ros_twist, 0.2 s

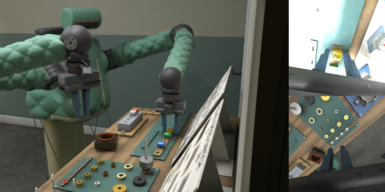R 658 -622 197, 0 0 -100, -29 -96 0, 18. L 761 -247 26, 0 0 -100, 98 21 0, 37. Camera 1260 -1222 491, -51 81 -29, 85 53 -1

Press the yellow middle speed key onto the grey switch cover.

right_twist: {linear: {x: 0.000, y: 0.000, z: 0.000}, angular: {x: 0.00, y: 0.00, z: 0.00}}
right_gripper: {position: 0.018}
left_twist: {linear: {x: -0.002, y: 0.001, z: -0.007}, angular: {x: 0.00, y: 0.00, z: 0.00}}
left_gripper: {position: 0.037}
